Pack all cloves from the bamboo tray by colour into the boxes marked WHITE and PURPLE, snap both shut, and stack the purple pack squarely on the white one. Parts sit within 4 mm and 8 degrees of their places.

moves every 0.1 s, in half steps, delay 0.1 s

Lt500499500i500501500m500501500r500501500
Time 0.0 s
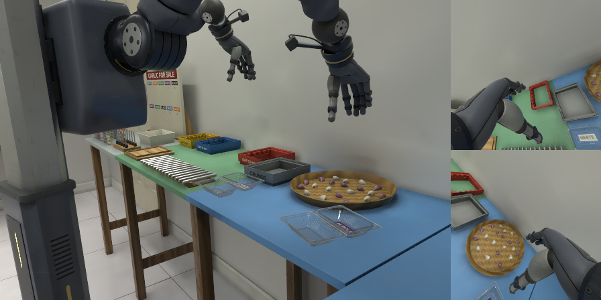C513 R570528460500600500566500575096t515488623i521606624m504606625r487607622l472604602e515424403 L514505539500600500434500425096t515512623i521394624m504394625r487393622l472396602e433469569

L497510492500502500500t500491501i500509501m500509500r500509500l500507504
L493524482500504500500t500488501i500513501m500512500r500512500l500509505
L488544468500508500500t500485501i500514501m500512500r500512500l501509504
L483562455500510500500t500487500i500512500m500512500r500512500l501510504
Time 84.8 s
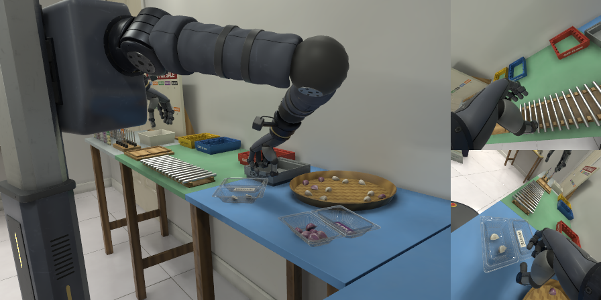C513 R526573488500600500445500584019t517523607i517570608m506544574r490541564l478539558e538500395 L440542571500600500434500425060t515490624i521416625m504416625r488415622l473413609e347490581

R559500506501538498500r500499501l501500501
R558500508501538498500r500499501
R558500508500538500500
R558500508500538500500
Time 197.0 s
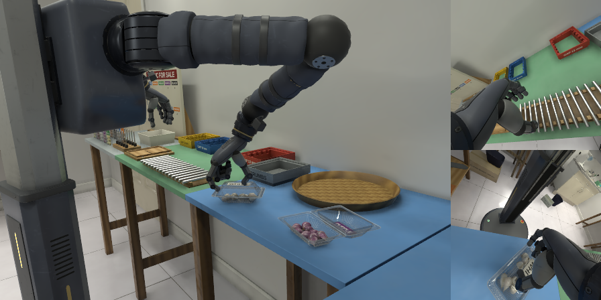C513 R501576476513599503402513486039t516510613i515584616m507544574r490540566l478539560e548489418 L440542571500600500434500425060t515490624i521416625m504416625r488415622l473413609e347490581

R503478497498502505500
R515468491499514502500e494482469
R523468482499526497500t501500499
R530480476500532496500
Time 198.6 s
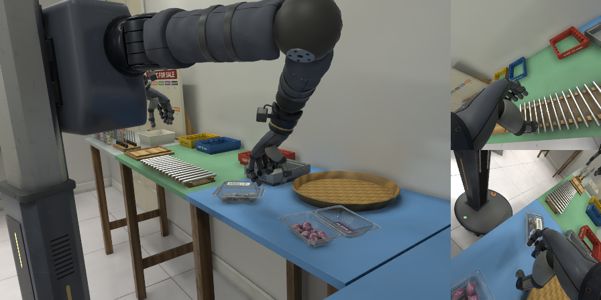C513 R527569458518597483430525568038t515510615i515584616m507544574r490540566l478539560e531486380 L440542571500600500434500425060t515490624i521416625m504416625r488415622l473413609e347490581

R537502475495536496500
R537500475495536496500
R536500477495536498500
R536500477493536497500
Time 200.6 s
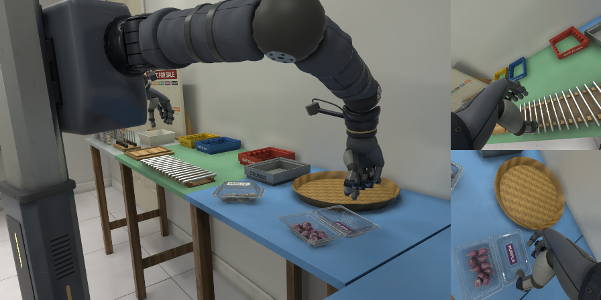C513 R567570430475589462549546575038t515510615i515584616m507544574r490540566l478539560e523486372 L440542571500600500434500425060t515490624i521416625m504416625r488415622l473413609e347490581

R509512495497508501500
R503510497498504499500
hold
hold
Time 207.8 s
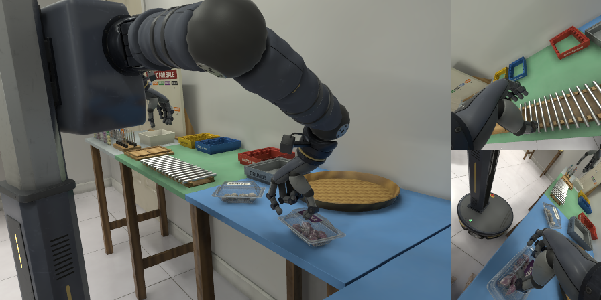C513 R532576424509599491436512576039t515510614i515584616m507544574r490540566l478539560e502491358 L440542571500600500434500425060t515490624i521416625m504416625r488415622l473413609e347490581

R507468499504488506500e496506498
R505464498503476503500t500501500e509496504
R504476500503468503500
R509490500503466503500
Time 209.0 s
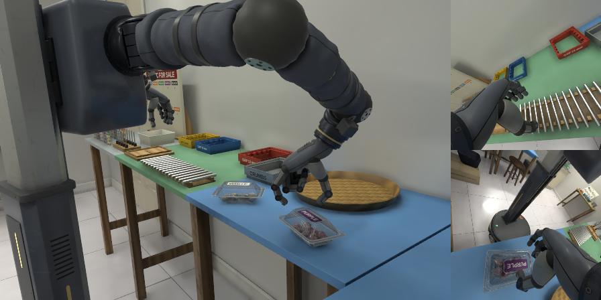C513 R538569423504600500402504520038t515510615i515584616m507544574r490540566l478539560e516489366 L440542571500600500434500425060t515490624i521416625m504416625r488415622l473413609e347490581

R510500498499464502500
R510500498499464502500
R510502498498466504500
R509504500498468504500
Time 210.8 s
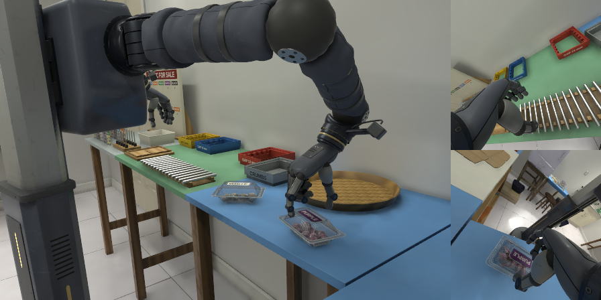C513 R542572422500600500405500468056t516501622i517596624m505548599r490539584l480536569e527487377 L440542571500600500434500425060t515490624i521416625m504416625r488415622l473413609e347490581

Rt501494500i502503500m500537507r499548516l492561514
Rt501498500m500516500r501524500l496535497
Rr501512498l500511495
Rl501506497
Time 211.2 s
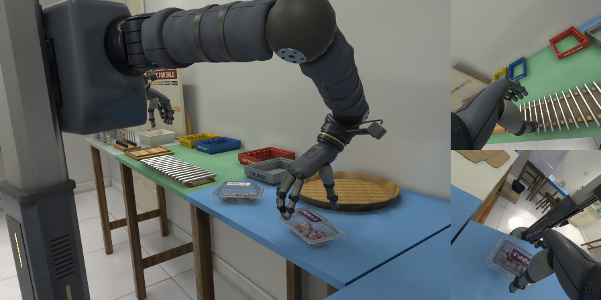C513 R542572422500600500405500468096t515489623i521605625m504604626r487598623l471599605e527487377 L440542571500600500434500425060t515490624i521416625m504416625r488415622l473413609e347490581

R500506500l501504498
R498514499l500501500
R498520499l500501500
R499522502
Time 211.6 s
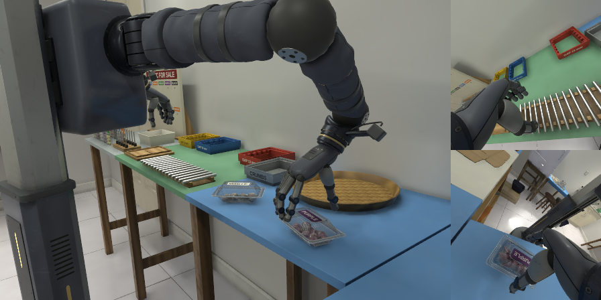C513 R542574422500600500405500469096t515488623i521604625m504606626r487607622l472604603e528487377 L440542571500600500434500425060t515490624i521416625m504416625r488415622l473413609e347490581

R499524502500502500500
R500528500
R500528500
R500522500
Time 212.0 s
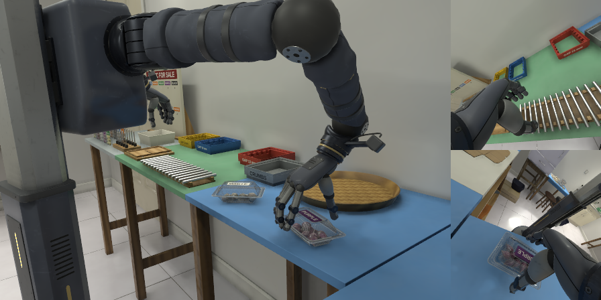C513 R541579422500600500405500469096t515488623i521604625m504606626r487607622l472603603e530487380 L440542571500600500434500425060t515490624i521416625m504416625r488415622l473413609e347490581

R501512498
R500504500
hold
hold
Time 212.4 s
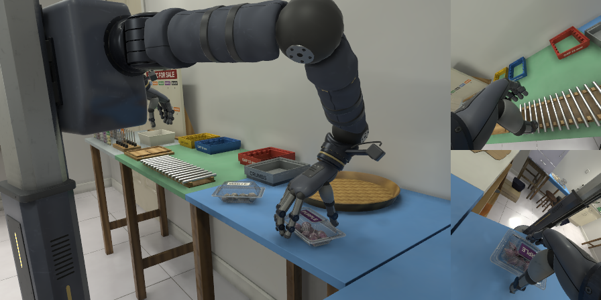C513 R542582422500600500405500469096t515488623i521604625m504606626r487607622l472603603e531487381 L440542571500600500434500425060t515490624i521416625m504416625r488415622l473413609e347490581

Rt500508502i500496501m500496500r500496500l500496502
Rt500515502i500488501m500489500r500488500l500490505
Rt500513501m500489500l500494503
Rt500503500i500493499m500490500r500490500l500496502
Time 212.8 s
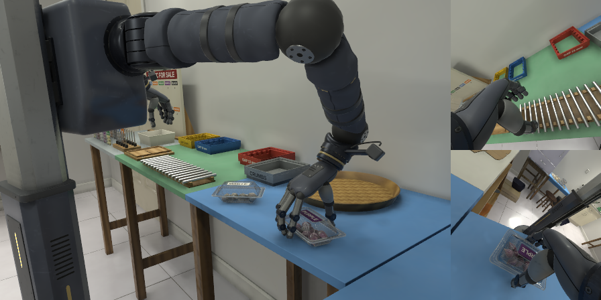C513 R542582422500600500405500469083t515498625i521595627m504598626r487598622l472595607e531487381 L440542571500600500434500425060t515490624i521416625m504416625r488415622l473413609e347490581

Ri500505500m500503500r500499500l500502499
Rt500505501i500504501m500504500r500501500
Rt500510502i500500501m500503500r500501500
hold
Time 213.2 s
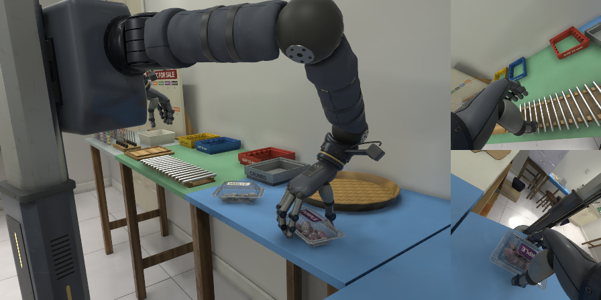C513 R542582422500600500405500469083t515500625i521598626m504597626r487596622l472596606e531487381 L440542571500600500434500425060t515490624i521416625m504416625r488415622l473413609e347490581

Rt500508501i500494501m500498500l500499501
Rt500507500r500498500
hold
R500494500i500496500
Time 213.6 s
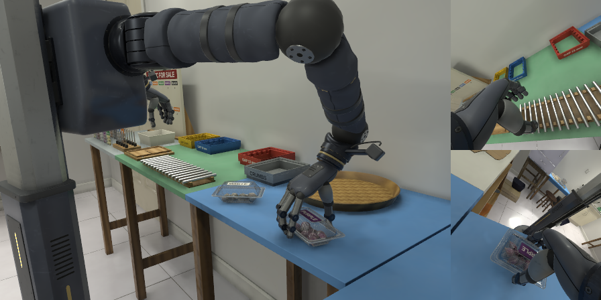C513 R542582422500600500405500469080t515502625i521597626m504596626r487596622l473594607e531487381 L440542571500600500434500425060t515490624i521416625m504416625r488415622l473413609e347490581

R500486500t500508500i500495500m500499500r500498500
R500474500l499500500
R497462501500498500500t500508500i500495501m500498500r500497500
R493446512500494500500t500509500i500494501m500497500l500499500
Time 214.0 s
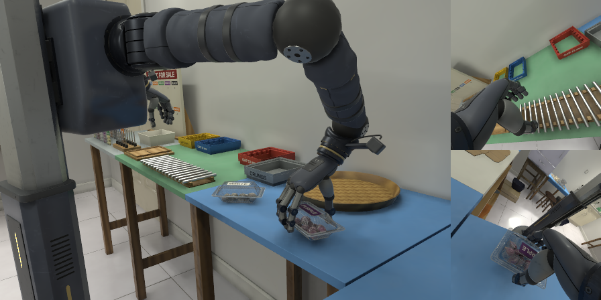C513 R542578422500600500405500469078t515503625i521596626m504595626r487596622l472593608e530487380 L440542571500600500434500425060t515490624i521416625m504416625r488415622l473413609e347490581

R484436526500488500500
R472446549500476500500t499509500i500493500r501497500
R461462568500468500500t499510500r501496500l499503499
R458478576497464501500
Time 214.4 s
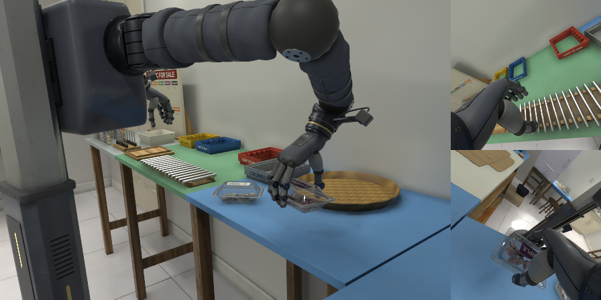C513 R537566430500600501410500456076t515503625i521595626m504593626r488595621l473590609e529486378 L440542571500600500434500425060t515490624i521416625m504416625r488415622l473413609e347490581

R458490576499464502500i500495501
R456496575500464500500
R456498575500464500500e548494589
R456500575502464501500
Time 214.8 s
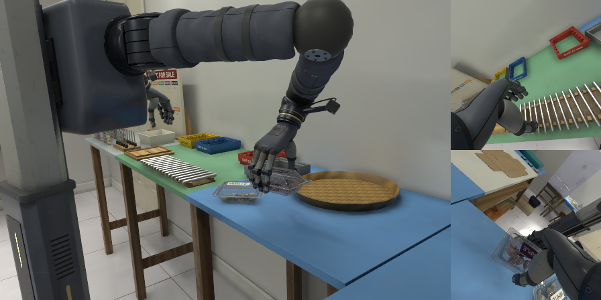C513 R527564446500600500425500433076t515503625i521595625m504593626r488595621l472591608e539486393 L440542571500600500434500425060t515490624i521416625m504416625r488415622l473413609e347490581

R457500577502464501500
R456500575500464500500
R458500576500464500500
R459502574502466501500
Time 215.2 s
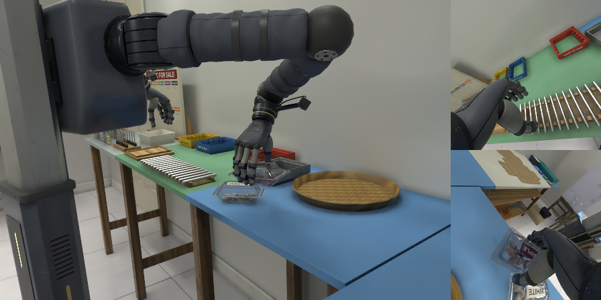C513 R518564463500600500447500415076t515503625i521595625m504593626r488595621l472592608e547486415 L440542571500600500434500425060t515490624i521416625m504416625r488415622l473413609e347490581

R459502569501466503500e505500607
R465502561500470500500
R470506553500476500500
R477514538502482501500
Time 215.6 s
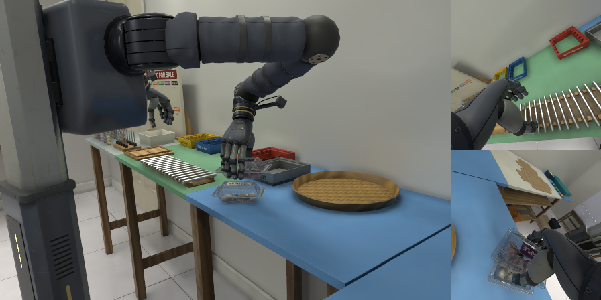C513 R510565478500600499468500405076t515503625i521595625m504593626r488595621l472592608e549486439 L440542571500600500434500425060t515490624i521416625m504416625r488415622l473413609e347490581

R487520525502488501500
R495520511500494500500
R499516502500498500500
R500512500
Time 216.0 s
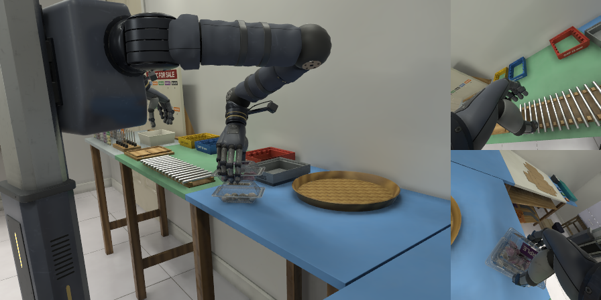C513 R507569483500600499476499403076t515503625i521595626m504593626r488595621l472592608e547489448 L440542571500600500434500425060t515490624i521416625m504416625r488415622l473413609e347490581

R500510500
hold
hold
hold
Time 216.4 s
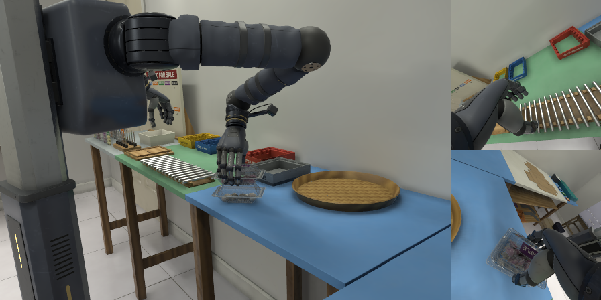C513 R507570483500600500476500403076t515503624i521595626m504593626r488595621l472592608e547490449 L440542571500600500434500425060t515490624i521416625m504416625r488415622l473413609e347490581

R499494497
R499490497
R501492498500502500500
R502498496
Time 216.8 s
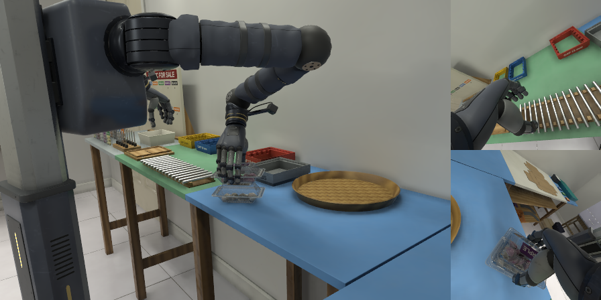C513 R507569482500600500476500403076t515503624i521595626m504593626r488595621l472592608e547490448 L440542571500600500434500425060t515490624i521416625m504416625r488415622l473413609e347490581

R502504496500502500500
R501506498
R500506500
R500506500
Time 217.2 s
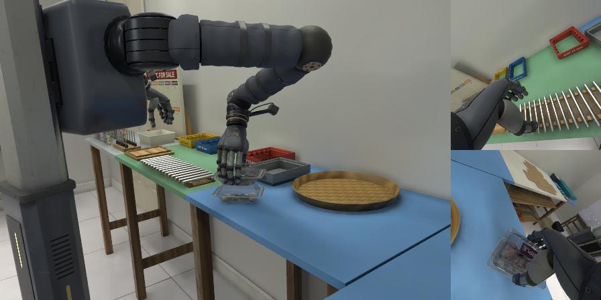C513 R507570482500600500474500403076t515503624i521595626m504593626r488595621l472592608e547490447 L440542571500600500434500425060t515490624i521416625m504416625r488415622l473413609e347490581

Rr499496501
hold
hold
Rt500505501i500497501r500498500
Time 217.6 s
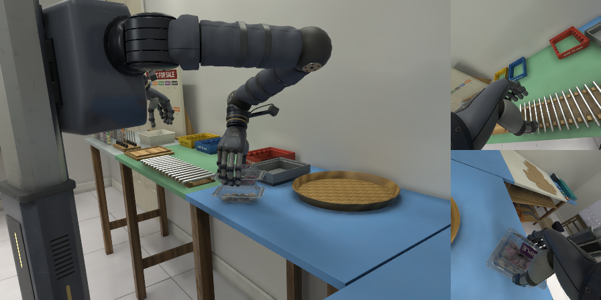C513 R507571482500600500475500403076t515503624i521595626m504593626r487595622l472592608e547490447 L440542571500600500434500425060t515490624i521416625m504416625r488415622l473413609e347490581

Rt500501500i500499500r501500500l500501500
Rt500499500i500501500m500502500r501502500
Rt500498500i500503500m500503500r500503500l500503499
Rt500497500i500504500m500505500r500504500l500503499
Rt500491500i500507499m500508500r500507500l500509496
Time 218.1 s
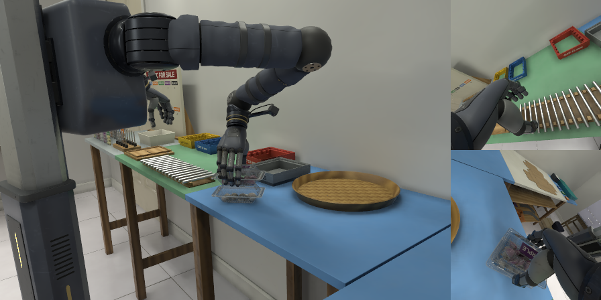C513 R507570482500600500475500403080t515501624i521598625m504594626r488597622l472593608e547490447 L440542571500600500434500425060t515490624i521416625m504416625r488415622l473413609e347490581

Rt500488499i500506499m500510500r500507500l500509496
Ri500504499r500506500l499508496
hold
Rl500502499
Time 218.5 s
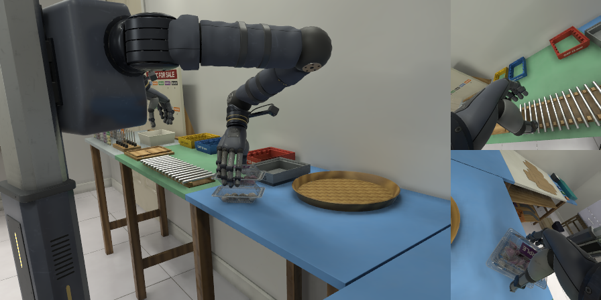C513 R507571482500600500475500403096t515489623i521606624m504605626r487605622l472603603e547490447 L440542571500600500434500425060t515490624i521416625m504416625r488415622l473413609e347490581

R498490499
R498474499
R503450499e504468491
R507426494
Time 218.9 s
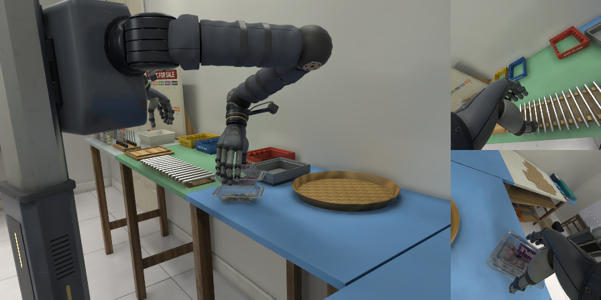C513 R507567482500600500475500403096t515488623i521605625m504606626r487607622l472605602e548487446 L440542571500600500434500425060t515490624i521416625m504416625r488415622l473413609e347490581

R520418478
R542426455
R558440438e503470403
R567454431e497476398
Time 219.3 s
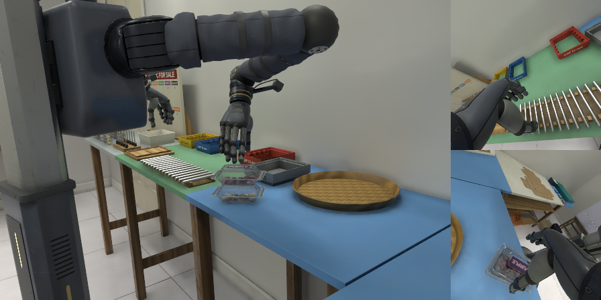C513 R512552477500600500475500403096t515488623i521605625m504606626r487607622l472605602e549481436 L440542571500600500434500425060t515490624i521416625m504416625r488415622l473413609e347491581

R563464436
R553472445
R543478458
R531484470
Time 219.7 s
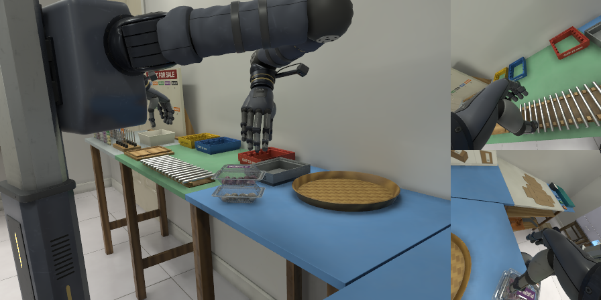C513 R525543463499600501475500403096t515488623i521605625m504606626r487607622l472605602e547477415 L440542571500600500434500425060t515490624i521416625m504416625r488415622l473413609e347490581

R519490482
hold
hold
hold
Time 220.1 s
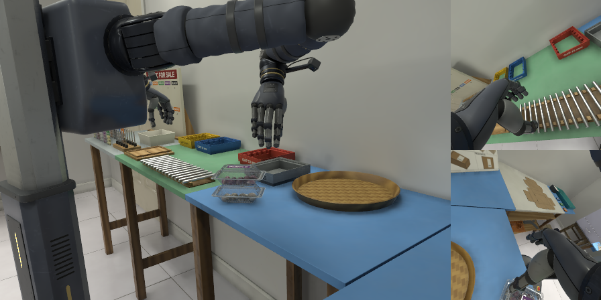C513 R530540458500600500475500403096t515488623i521605625m504606626r487607622l472605602e545478409 L440542571500600500434500425060t515490624i521416625m504416625r488415622l473413609e347490581

R500500500
R497500501
R488500512
R475502526
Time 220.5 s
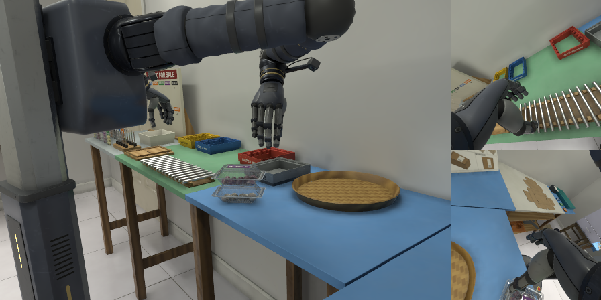C513 R530540459500600500475500403096t515488623i521605625m504606626r487607622l472605602e546478410 L440542571500600500434500425060t515490624i521416625m504416625r488415622l473413609e347490581

R460506541
R448510554e512490577
R442518562e510492592
R441526564e505502592
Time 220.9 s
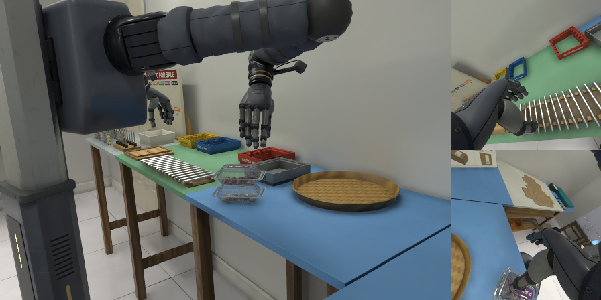C513 R522542467500600500475500403096t515488623i521605625m504606626r487607622l472605602e548477421 L440542571500600500434500425060t515490624i521416625m504416625r488415622l473413609e347490581

R445538556
R453546547502498501500
R468550532
R484550517
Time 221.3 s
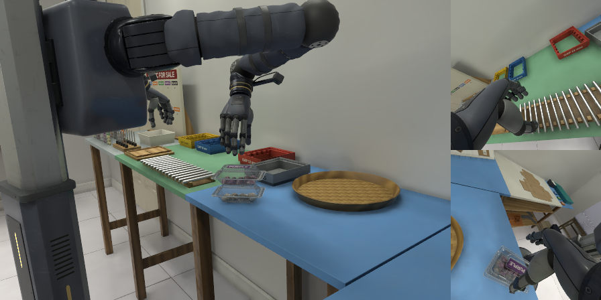C513 R510550480500600500475500403096t515488623i521605625m504606626r487607622l472605602e548479441 L440542571500600500434500425060t515490624i521416625m504416625r488415622l473413609e347490581

R493540506
R500528500500500500500
R501516498
R500506500
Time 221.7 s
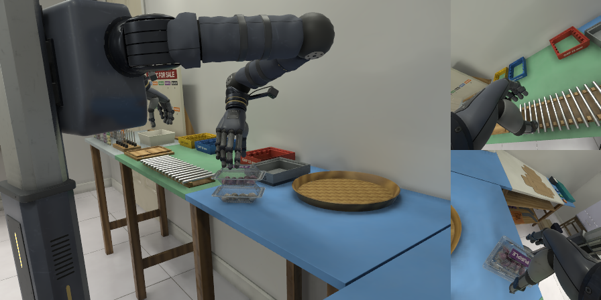C513 R508559482500600500475500403096t515488623i521605625m504606626r487607622l472605602e548484445 L440542571500600500434500425060t515490624i521416625m504416625r488415622l473413609e347490581

hold
hold
hold
R501506498
R498514499
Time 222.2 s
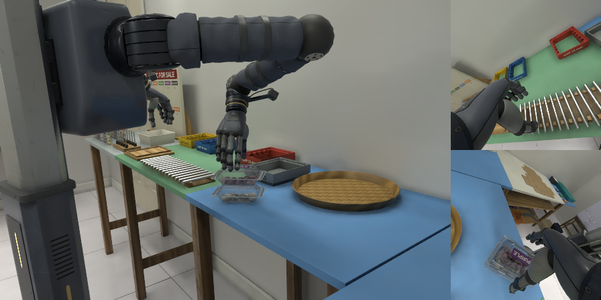C513 R508560482500600500475500403096t515488623i521605625m504606626r487607622l472605602e548485446 L440542571500600500434500425060t515490624i521416625m504416625r488415622l473413609e347490581

R498520499e499502508
R500522500
R500526500
R498528499
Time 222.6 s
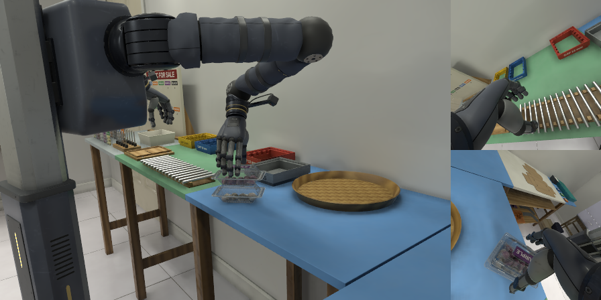C513 R507564482500600500475500403096t515488623i521605625m504606626r487607622l472605602e548486447 L440542571500600500434500425060t515490624i521416625m504416625r488415622l473413609e347490581

R500526500
R500522500
R500514500
hold
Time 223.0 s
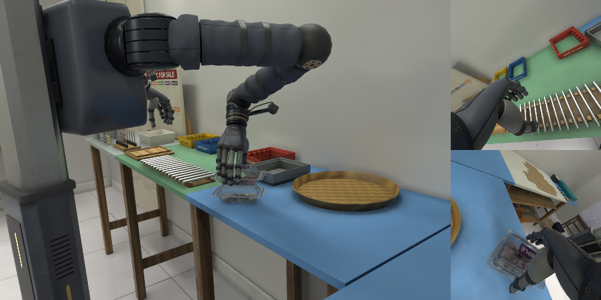C513 R507570482500600500475500403096t515488623i521605625m504606626r487607622l472605602e547489448 L440542571500600500434500425060t515490624i521416625m504416625r488415622l473413609e347490581

hold
hold
Rt500513502i500492501m500492500r500492500l500494503
Rt500515502i500488501m500489500r500488500l500491505
Rt500507501i500490500m500489500r500489500
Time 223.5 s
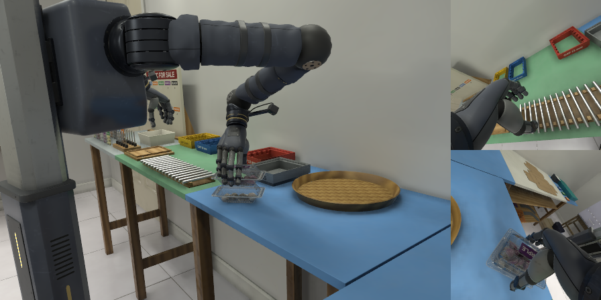C513 R507570482500600500475500403090t515495625i521599626m504601626r487602622l472601604e547489448 L440542571500600500434500425060t515490624i521416625m504416625r488415622l473413609e347490581

Rt500497499i500500499m500496499r500496500l500494503
Ri500509499m500496500r500496500l500497501
Rt500505500i500499500m500500499l500498501
Rt500511501i500493500m500499500
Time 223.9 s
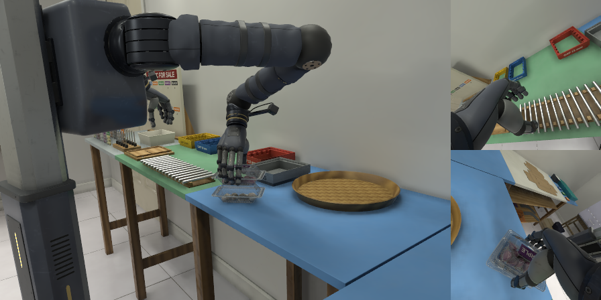C513 R507570482500600500475500403086t515496624i521601626m504593625r487593622l473592608e547489448 L440542571500600500434500425060t515490624i521416625m504416625r488415622l473413609e347490581

Rt500514501i500491500m500499500l499500500
hold
Rt500512500i500493500m500496500r500498500l500497501
Ri500492501r500497500
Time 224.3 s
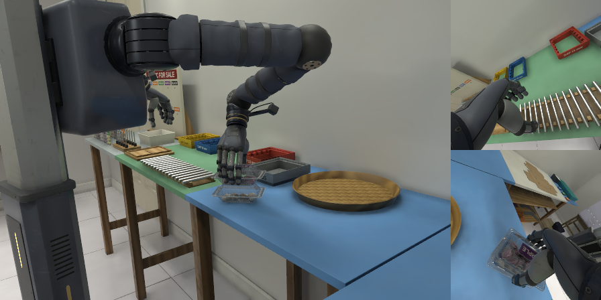C513 R507570482500600500475500403076t516502625i521594625m504592625r487594622l472591608e547489448 L440542571500600500434500425060t515490624i521416625m504416625r488415622l473413609e347490581

hold
Rt499511501m500498500
Rt499510501
R500496500
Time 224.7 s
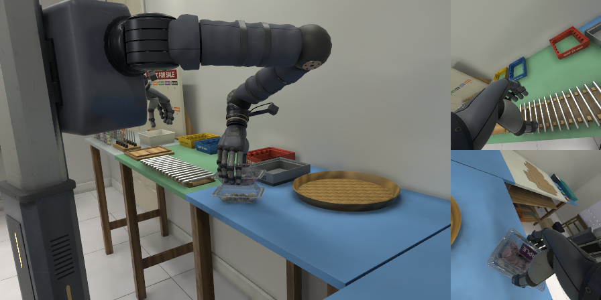C513 R507570482500600500475500403076t515501624i521593625m504591625r487593621l472590609e547489448 L440542571500600500434500425060t515490624i521416625m504416625r488415622l473413609e347490581

R500492500t500512501
R497490501
R497494503
R497500503
